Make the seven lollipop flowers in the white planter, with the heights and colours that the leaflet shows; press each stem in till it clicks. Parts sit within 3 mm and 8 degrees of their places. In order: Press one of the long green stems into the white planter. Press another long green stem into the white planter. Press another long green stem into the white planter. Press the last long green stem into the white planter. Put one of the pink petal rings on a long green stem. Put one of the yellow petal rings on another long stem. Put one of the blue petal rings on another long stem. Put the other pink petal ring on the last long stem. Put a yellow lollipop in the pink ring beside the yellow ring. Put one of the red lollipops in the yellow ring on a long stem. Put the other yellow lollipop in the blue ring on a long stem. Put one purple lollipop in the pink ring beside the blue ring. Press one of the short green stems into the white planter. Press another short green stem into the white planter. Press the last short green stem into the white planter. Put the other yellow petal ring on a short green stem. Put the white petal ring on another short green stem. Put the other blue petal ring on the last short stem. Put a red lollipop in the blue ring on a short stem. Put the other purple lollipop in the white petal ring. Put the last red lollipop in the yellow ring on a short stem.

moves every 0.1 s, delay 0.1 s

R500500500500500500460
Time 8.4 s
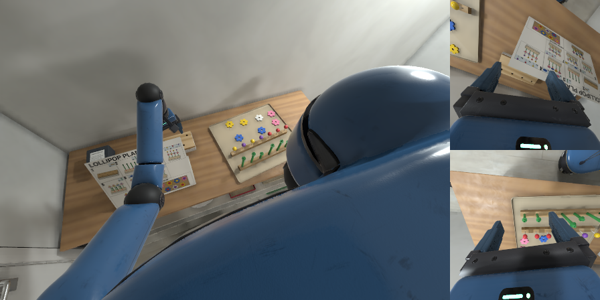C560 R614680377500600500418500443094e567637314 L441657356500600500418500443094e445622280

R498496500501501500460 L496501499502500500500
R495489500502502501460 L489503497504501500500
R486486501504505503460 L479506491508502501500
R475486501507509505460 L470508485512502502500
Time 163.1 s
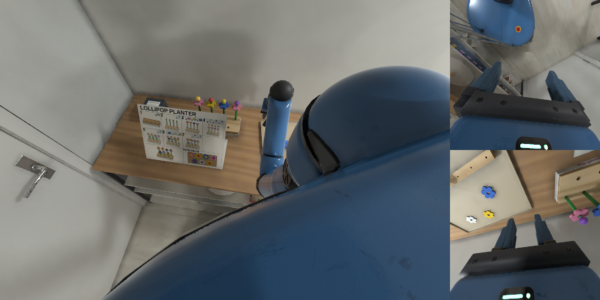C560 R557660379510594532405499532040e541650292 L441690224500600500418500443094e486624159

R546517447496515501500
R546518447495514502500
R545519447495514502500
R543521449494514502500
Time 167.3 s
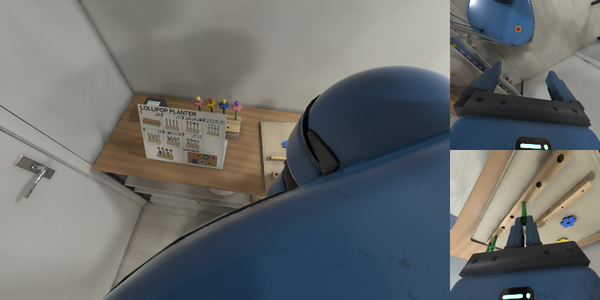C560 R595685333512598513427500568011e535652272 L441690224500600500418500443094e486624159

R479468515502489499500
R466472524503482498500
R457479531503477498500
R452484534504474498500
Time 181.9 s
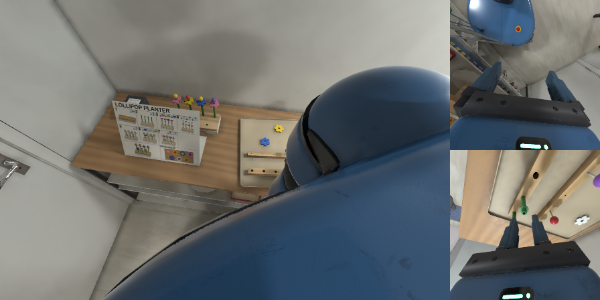C560 R611686336524595518440500580030e538652275 L441690224500600500418500443094e486624159

R499506500
R499513501
R500515501
R500512500
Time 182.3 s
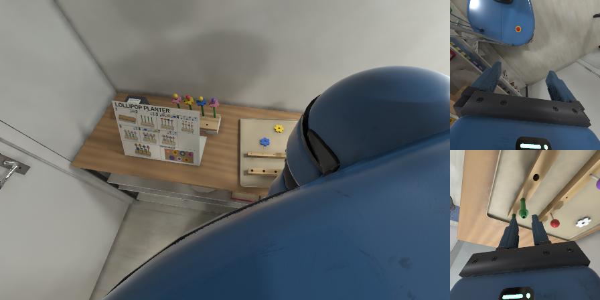C560 R611691336524595517440500580030e538652275 L441690224500600500418500443094e486624159

R500508499
R500504500
R500502500
hold
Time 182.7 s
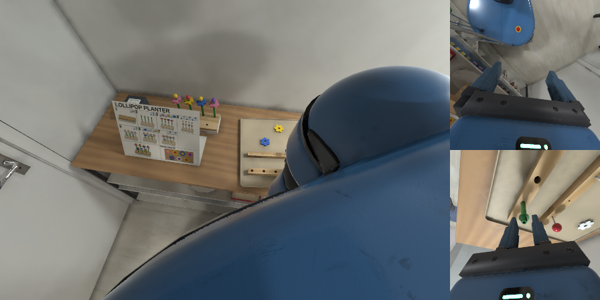C560 R611693336524595518440500580030e537652274 L441690224500600500418500443094e486624159

hold
hold
R500500500500500500470
hold
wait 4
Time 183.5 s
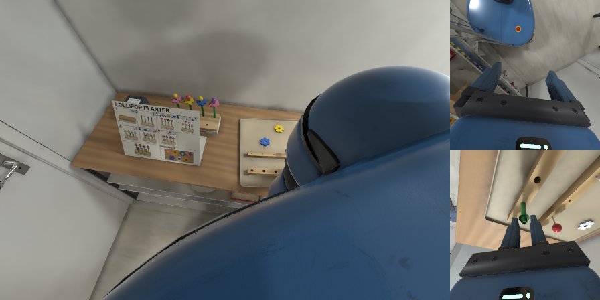C560 R611693336524595518440500580017e537652274 L441690224500600500418500443094e486624159

hold
hold
R500497500
R500492500
R500485500
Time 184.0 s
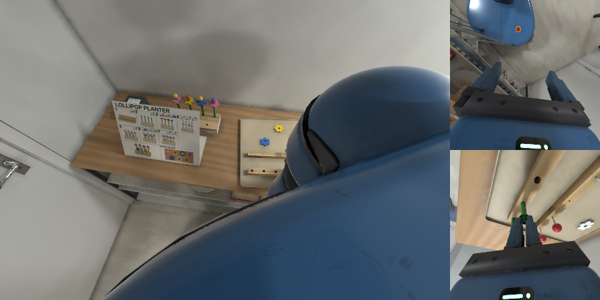C560 R611692336524595517440500580011e538652275 L441690224500600500418500443094e486624159

R500479500
R496476502500499500500
R488475507500496500500
R476475514500490500500
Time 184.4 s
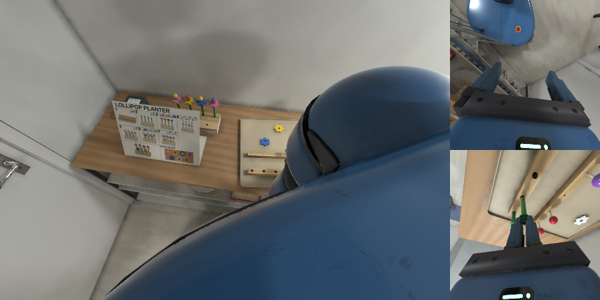C560 R610683337524595518439500580011e539652276 L441690224500600500418500443094e486624159

R462476521500485501500
R451478526500481501500
R444481530500478501500
R441485531500477501500
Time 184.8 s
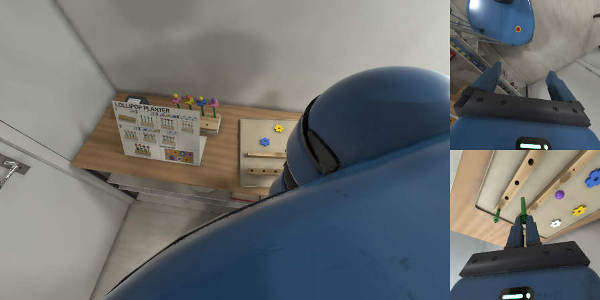C560 R592673346519595523422501563011e538652275 L441690224500600500418500443094e486624159

R440488531500476501500
R440491531500476501500
R440493532500476501500
R440494531500476501500
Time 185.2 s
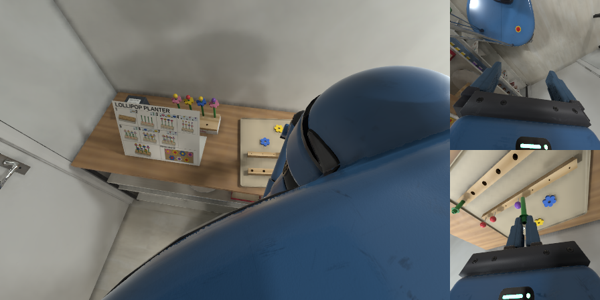C560 R566668360510596528405501532011e538652279 L441690224500600500418500443094e486624159

R439495532500476501500
R439496532500476501500
R439495532500476501500
R439495532500476501500
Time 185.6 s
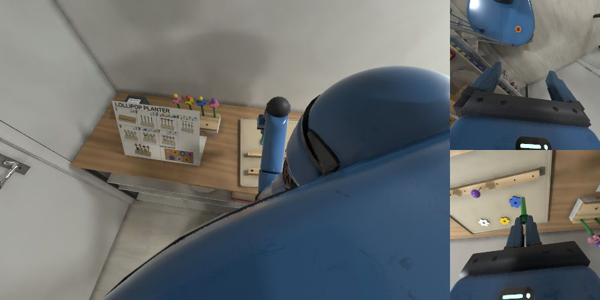C560 R540666374500596529400501496011e537650290 L441690224500600500418500443094e486624159

R440495532500476501500
R440495533500476501500
R440495533500477501500
R440495532500477501500
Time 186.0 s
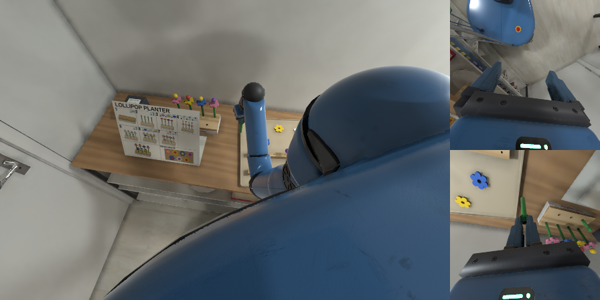C560 R514664388489596526408500462011e531646306 L441690224500600500418500443094e486624159

R439497531501477501500
R439499530501477501500
R438502528501476501500
R439506525501476501500
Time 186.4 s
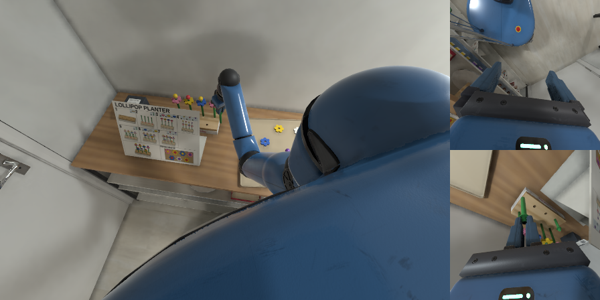C560 R491663400482596522423500436011e523640317 L441690224500600500418500443094e486624158

R440510523501477501500
R447514519501480501500
R457518514501484501500
R470520509501489501500
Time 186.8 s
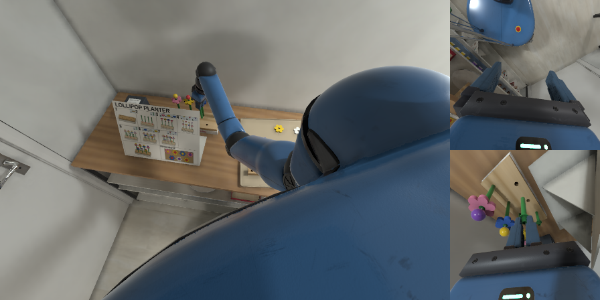C560 R463668410474596514452500412011e510626331 L441690224500600500418500443094e486624158

R483519505500493501500
R492516502
R498511501
R500508501501500500500
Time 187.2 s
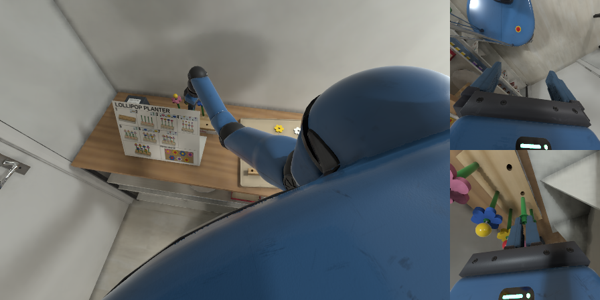C560 R456676412472595511460499408011e508623334 L441690224500600500418500443094e486624159

R501506500
R500504500
R500502500
hold
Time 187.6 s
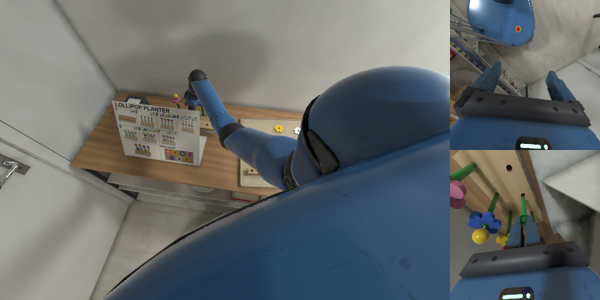C560 R456678412472595512460500408011e508623333 L441690224500600500418500443094e486624159

hold
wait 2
R500505499
R499510499
R499510499
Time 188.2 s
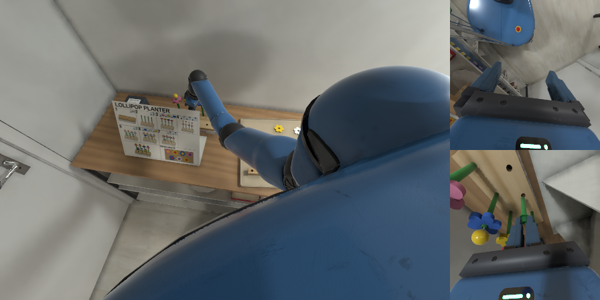C560 R456680412472595512460500408011e508623333 L441690224500600500418500443094e486624159

R500507500
R500507500
R500508500
R500509500
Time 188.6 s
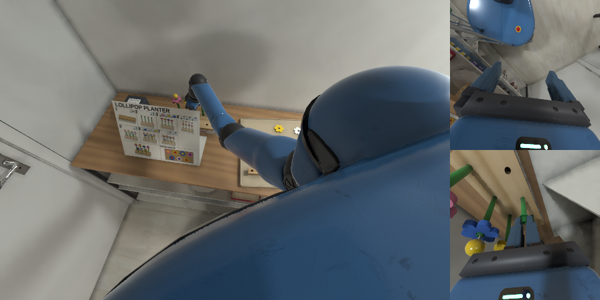C560 R456683412472595512460500408011e508623334 L441690224500600500418500443094e486624159

R501511500
R501513500
R501513500
R500513499
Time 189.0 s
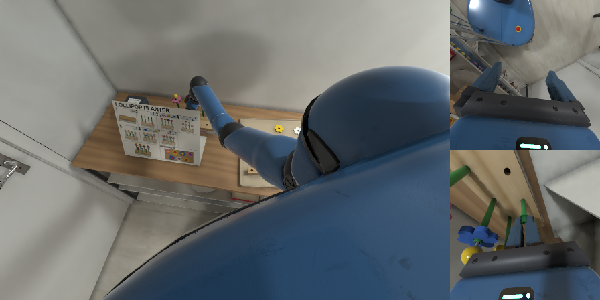C560 R456686413472595513460500408011e507623335 L441690224500600500418500443094e486624159

R500509499
R501503499
R501499499
R501498499
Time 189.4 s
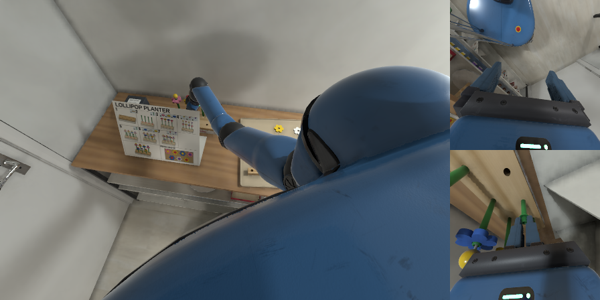C560 R456686412472595513460500408011e508623334 L441690224500600500418500443094e486624159

hold
hold
R500497499500500500519
hold
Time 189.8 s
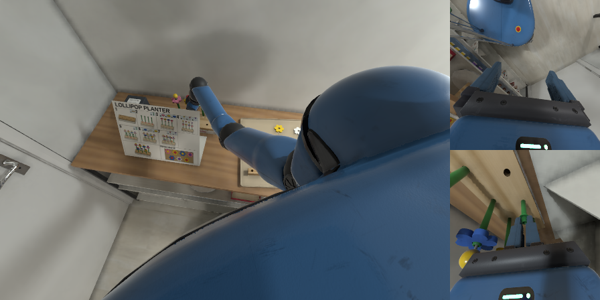C560 R456686412472595512460500408011e508623333 L441690224500600500418500443094e486624158

R500498500
hold
R501499500
R500494500
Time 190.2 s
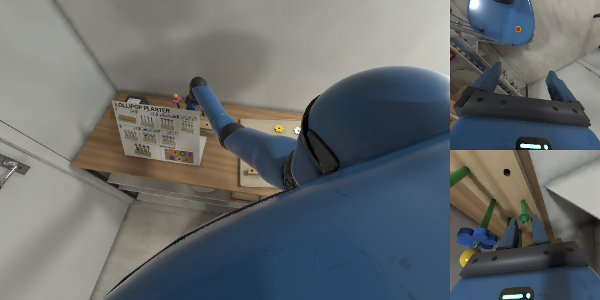C560 R456686412472595512460500408030e508623334 L441690224500600500418500443094e486624159

R501488500
R508484497500501500500
R518480494500503500500
R532480488500506500500
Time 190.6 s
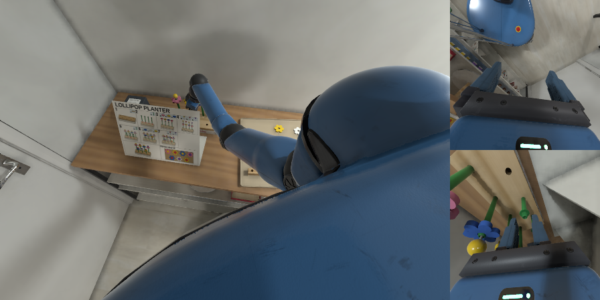C560 R459680411472595513459500409030e510627331 L441690224500600500418500443094e486624158

R544481484500508501500
R554485480500511501500
R559489478500514501500
R561494476500517501500
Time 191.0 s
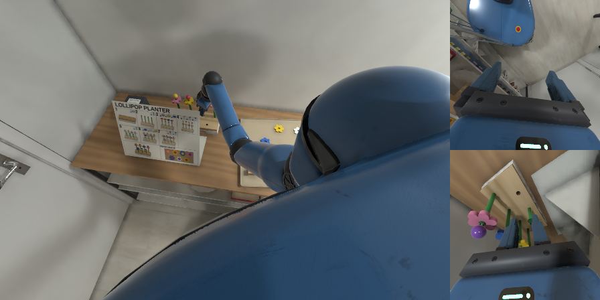C560 R478672404473595517446500416030e522638319 L441690224500600500418500443094e486624159

R561497475500520500500
R561501474500522500500
R561504474500523501500
R562506473501524501500
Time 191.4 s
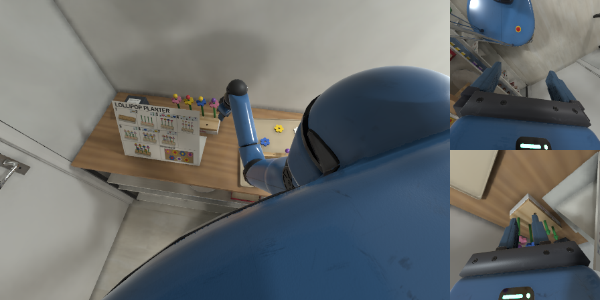C560 R505671393479594526423500436030e532647303 L441690224500600500418500443094e486624159

R561506473501525500500
R561506472501526500500
R561505472501526500500
R561503472501525500500
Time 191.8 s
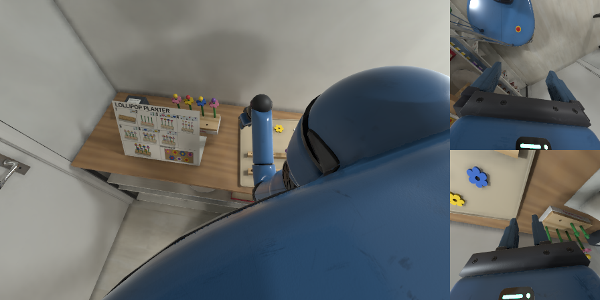C560 R532674381489593534405500469030e537651286 L441690224500600500418500443094e486624159

R561501472501525500500
R562499472501525499500
R563497471501524499500
R562496471501524499500
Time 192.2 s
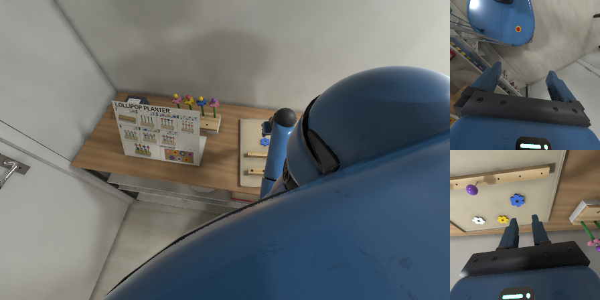C560 R558673368502593537400499505030e537652275 L441690224500600500418500443094e486624159

R562497471501524499500
R563498471501524499500
R563499471501523499500
R563502471501523498500
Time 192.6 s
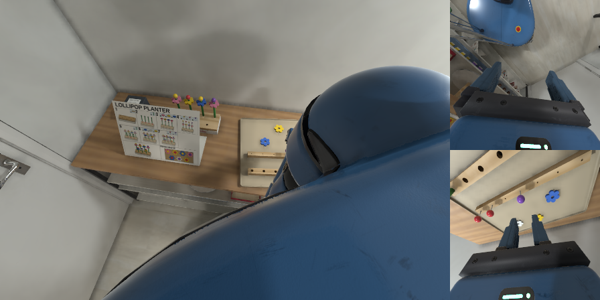C560 R585672356515592536408499540030e537652274 L441690224500600500418500443094e486624159

R563506471500523498500
R560510472500522499500
R557513473501521498500
R548516476501518498500
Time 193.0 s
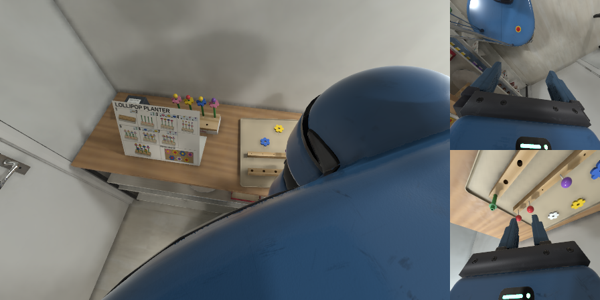C560 R611675343527591531426499567030e540652277 L441690224500600500418500443094e486624159

R538518481500515499500
R525518488500510499500
R514517493500505499500
R506513497
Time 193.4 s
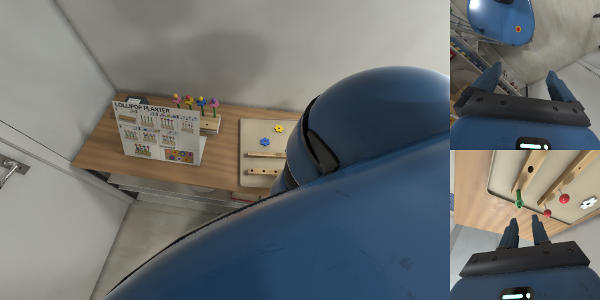C560 R625681336533591526439499579030e542651278 L441690224500600500418500443094e486624159

R501508499
R500504500
R500502500
hold
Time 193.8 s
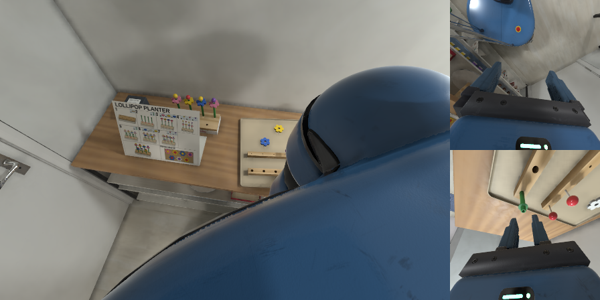C560 R626686335534591525440500580030e542652277 L441690224500600500418500443094e486624159

hold
hold
R499507500
R499513501
R499514501
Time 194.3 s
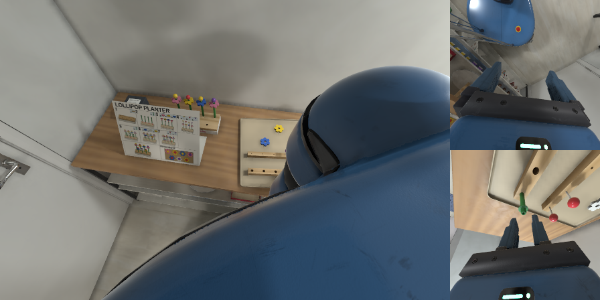C560 R626689336534591525440500580030e541652277 L441690224500600500418500443094e486624159

R500512500
R500508500
R500505500
hold
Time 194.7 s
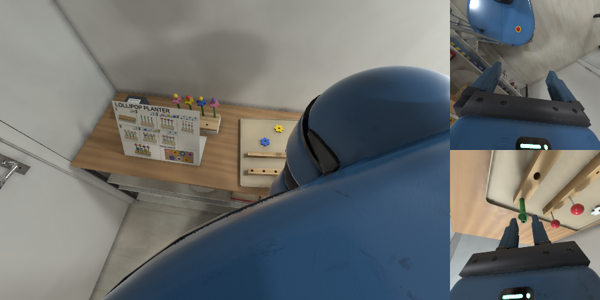C560 R626692336534591525440500580030e541652277 L441690224500600500418500443094e486624159

hold
hold
R500499500500501500470
hold
R500500500
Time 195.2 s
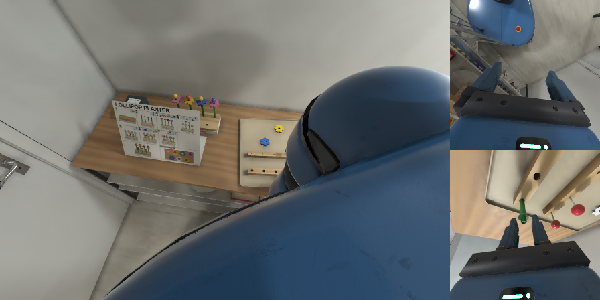C560 R626693336534591525441500581030e541652277 L441690224500600500418500443094e486624159

hold
hold
hold
hold
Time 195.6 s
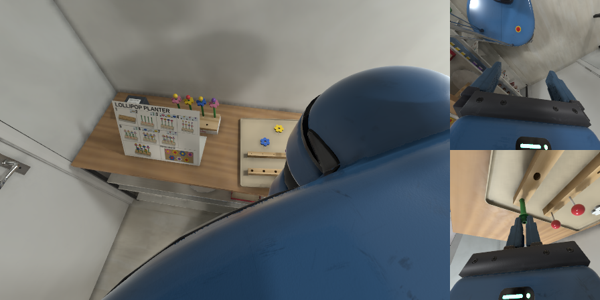C560 R626693336534591525441500581011e541652277 L441690224500600500418500443094e486624159

hold
R500497500
R500492500
R500485500
R500480500
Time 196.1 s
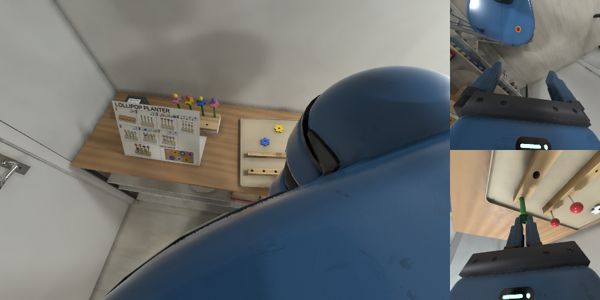C560 R626689336534591525441500581011e541652277 L441690224500600500418500443094e486624159

R496474502500498500500
R489469506500496500500
R475469513500492500500
R458473522500486500500
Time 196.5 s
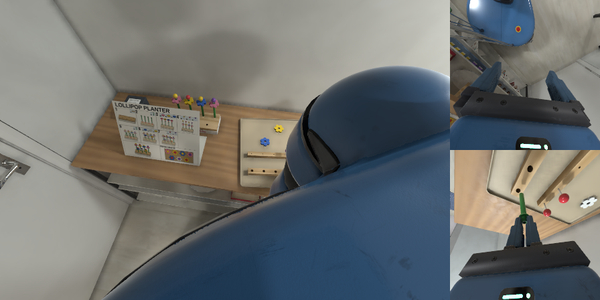C560 R620677339533591527436500577011e541652277 L441690224500600500418500443094e486624159

R446479528500482500500
R439484531500480501500
R436488532500479501500
R436491533500478501500
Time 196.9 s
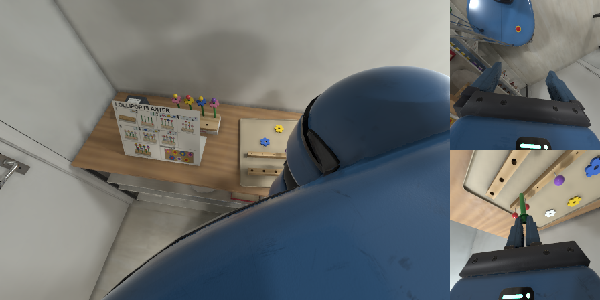C560 R595669352524591535417501555011e537652275 L441690224500600500418500443094e486624159

R436493533500478501500
R435493532500478501500
R434494532500478501500
R434495532500478501500
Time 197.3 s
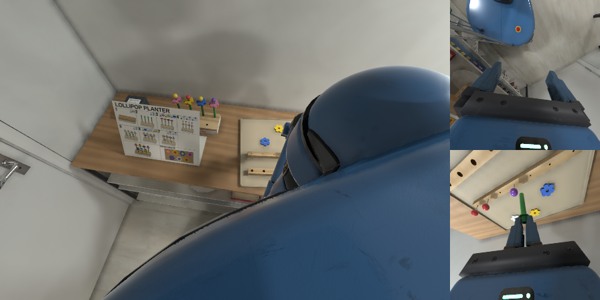C560 R567666366512591540403501526011e538652276 L441690224500600500418500443094e486624159

R435496533501478501500
R435496532501478501500
R434497532500478501500
R434498532500478501500
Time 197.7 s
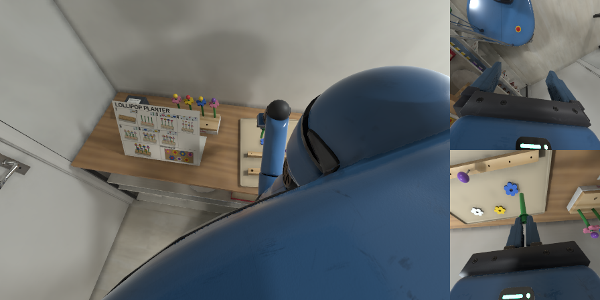C560 R539664380498591542400501494011e537651286 L441690224500600500418500443094e486624159

R434499531500478501500
R434500531500478501500
R434500531500478501500
R434501531500479501500
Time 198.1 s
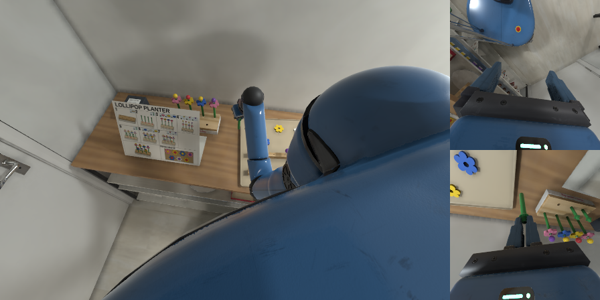C560 R510664393484591538407500462011e532648301 L441690224500600500418500443094e486624159

R435504530501479501500
R437507529501479501500
R443510526500481501500
R452514522500484501500
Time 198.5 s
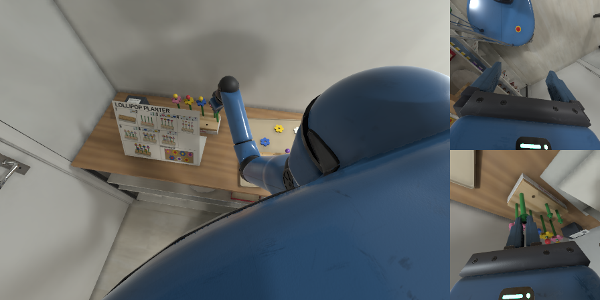C560 R486666404474591533421500439011e525643312 L441690224500600500418500443094e486624159

R466518516501489500500
R481519509501494500500
R492517504500497501500
R498512501
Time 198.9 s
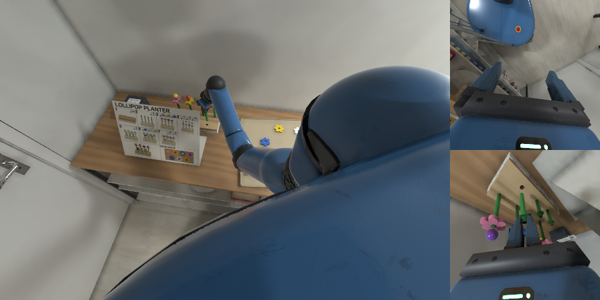C560 R474675410469591529431500428011e520637320 L441690224500600500418500443094e486624158

R500508500
R500506500
R500504500
hold
